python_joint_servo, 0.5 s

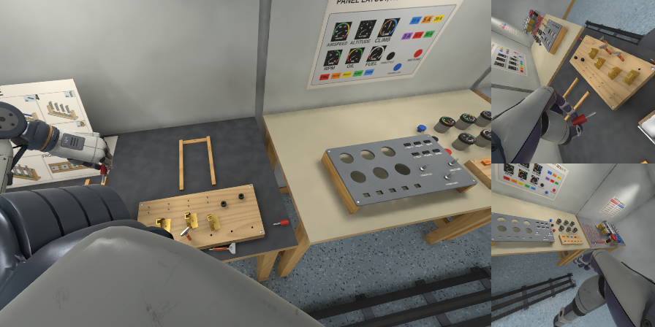R joints 117 89 -67 107 -86 102 -161, 391 -470 556, 0 0 -100, 100 0 0, 96, tips 15 -12 123, 21 106 124, 4 106 125, -13 107 122, -28 104 102. L joints -46 32 77 116 90 -96 -82, 192 567 227, 15 27 -95, -64 76 11, 4, tips 15 -33 125, 16 -58 126, 6 -45 63, -10 -43 56, -22 -42 51. Torso joints 855. Base. Camera 112 42 699, 51 34 -79, 56 -83 0
right.servo_j([2.049, 1.554, -1.176, 1.870, -1.506, 1.788, -2.818])
right.gripper.move(0.096)
right.move_thumb(0.015, -0.012, 0.123)
right.move_index(0.021, 0.106, 0.124)
right.move_middle(0.004, 0.106, 0.125)
right.move_ring(-0.013, 0.107, 0.122)
right.move_little(-0.028, 0.104, 0.102)
left.servo_j([-0.800, 0.565, 1.337, 2.020, 1.565, -1.672, -1.433])
left.gripper.move(0.004)
left.move_thumb(0.015, -0.033, 0.125)
left.move_index(0.016, -0.058, 0.126)
left.move_middle(0.006, -0.045, 0.063)
left.move_ring(-0.010, -0.043, 0.056)
left.move_little(-0.022, -0.042, 0.051)
torso.move(0.855)
base.move(0.000, 0.000, 0.000)

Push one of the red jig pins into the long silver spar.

left.servo_j([-0.828, 0.320, 1.568, 2.037, 1.425, -1.545, -1.592])
left.gripper.move(0.000)
left.move_thumb(0.017, -0.045, 0.121)
left.move_index(0.017, -0.045, 0.121)
